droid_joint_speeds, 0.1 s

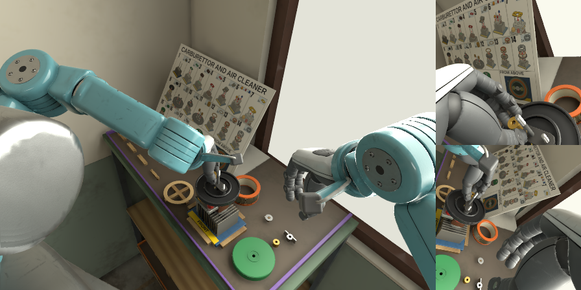R joints 142 80 -84 121 112 -88 15, 400 -304 265, 0 0 -100, 84 54 0, 23, tips 15 28 124, 23 65 125, 7 65 126. L joints 131 -7 -95 93 77 -94 129, 485 -112 168, 15 -19 -97, -90 -43 -5, 13, tips 15 -32 124, 24 -61 125, 6 -60 125. Torso joints 197. Base. Camera 82 -282 620, 71 28 -64, 40 -92 4

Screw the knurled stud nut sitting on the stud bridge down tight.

[0.00, 0.03, 0.00, -0.01, 0.01, -0.01, -0.03, 0.76, 0.000, 0.000, 0.000, 0.000, 0.000, 0.000, 0.000, 0.000, 0.000, -0.41, 0.86, 0.25, 0.64, -0.47, 1.18, -1.80, 0.93, 0.011, -0.060, -0.020, -0.010, 0.021, -0.009, 0.000, 0.047, -0.020, -0.001, 0.000, 0.000, 0.00]
